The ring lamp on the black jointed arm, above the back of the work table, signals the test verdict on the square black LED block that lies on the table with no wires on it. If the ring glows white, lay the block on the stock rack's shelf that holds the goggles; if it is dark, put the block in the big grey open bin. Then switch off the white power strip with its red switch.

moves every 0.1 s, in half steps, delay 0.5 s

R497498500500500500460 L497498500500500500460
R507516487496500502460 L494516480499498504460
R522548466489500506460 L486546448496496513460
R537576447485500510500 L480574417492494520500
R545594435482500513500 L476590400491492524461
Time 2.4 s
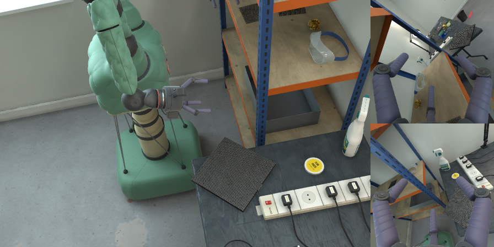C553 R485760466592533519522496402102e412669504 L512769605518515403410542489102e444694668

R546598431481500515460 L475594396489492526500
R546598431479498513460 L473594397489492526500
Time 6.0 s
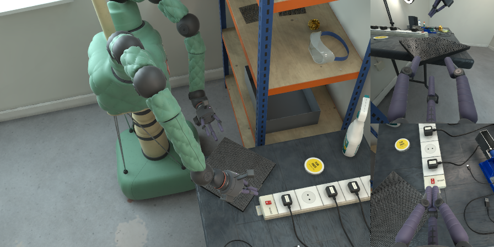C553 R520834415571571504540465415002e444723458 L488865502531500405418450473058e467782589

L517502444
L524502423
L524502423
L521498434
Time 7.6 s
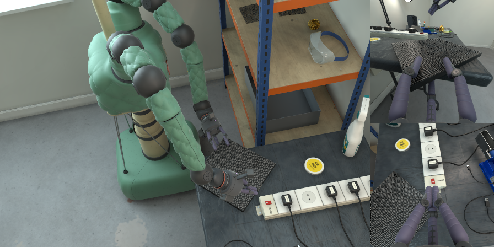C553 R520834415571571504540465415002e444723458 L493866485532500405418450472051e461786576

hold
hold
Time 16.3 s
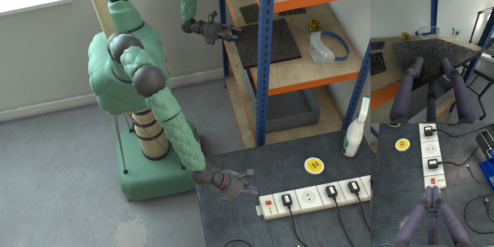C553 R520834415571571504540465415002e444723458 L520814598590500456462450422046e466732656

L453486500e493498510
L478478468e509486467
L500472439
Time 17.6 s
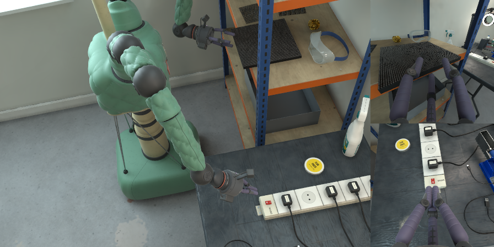C553 R520834415571571504540465415002e444723457 L512808584590500456462450422046e468727642

L544496509
L531496508
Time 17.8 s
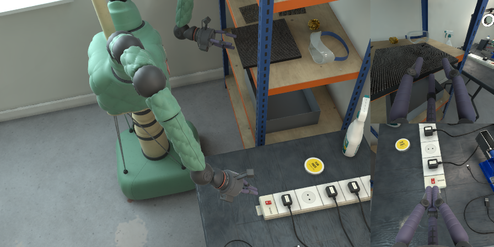C553 R520834415571571504540465415002e444723458 L514807580590500456462450422046e469725637

hold
hold
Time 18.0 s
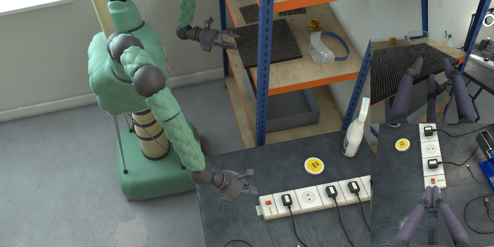C553 R520834415571571504540465415002e444723458 L517807580590500456462450422046e469725637

hold
hold
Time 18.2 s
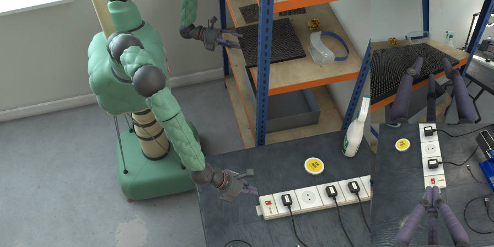C553 R520834415571571504540465415002e444723458 L521807581590500456462450422046e469725638

L468490516500500500540
L440482531500500500540
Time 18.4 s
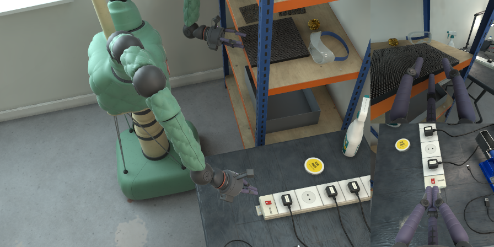C553 R520834415571571504540465415002e444723458 L524807582590500456462450422046e470725638

L413474545500500500540
L412472546499500499540
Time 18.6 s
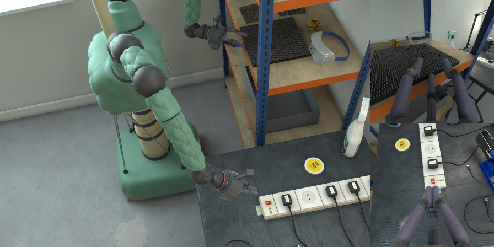C553 R520834415571571504540465415002e444723457 L525807582590500456462450422046e470725638

L436480533499500499540
L465488516499500499540
L487494505500500500531
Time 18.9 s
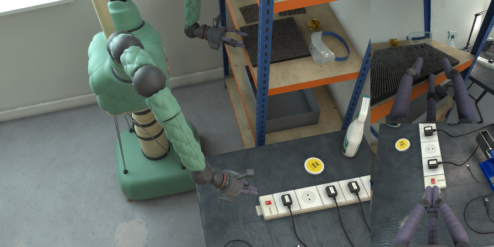C553 R520834415571571504540465415002e444723458 L524807582590500456462450422046e470724639

hold
hold
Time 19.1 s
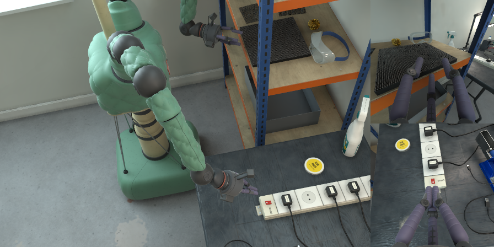C553 R520834415571571504540465415002e444723457 L518805586590500456462450422046e467723643

hold
hold
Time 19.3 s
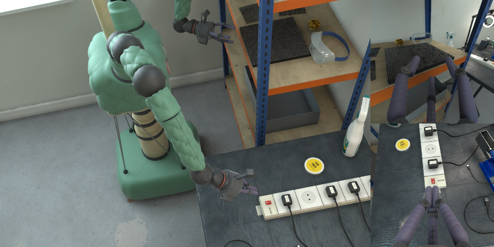C553 R520834415571570504540465415002e444723457 L511803589590500456462450422069e465722647

hold
R523526502
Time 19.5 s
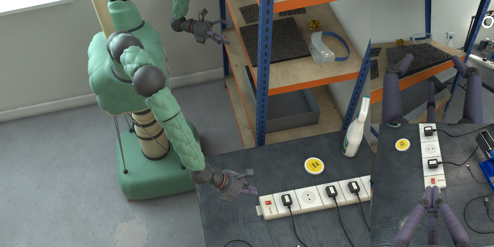C553 R520834415571571504540465415002e444723457 L510803589590500456462450422087e465722647

R548556504
R567580505
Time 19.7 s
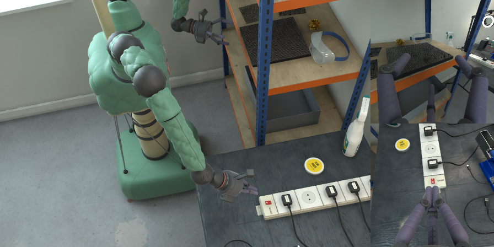C553 R520834415571571504540465415002e444723457 L510803589590500456462450422100e465721647

R567584505
R547572503
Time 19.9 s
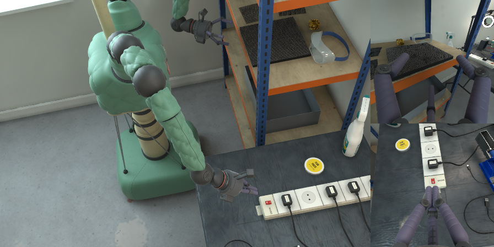C553 R520834415571571504540465415002e444723457 L510803589590500456462450422100e465721647

R526558502
R510538501 L496496504
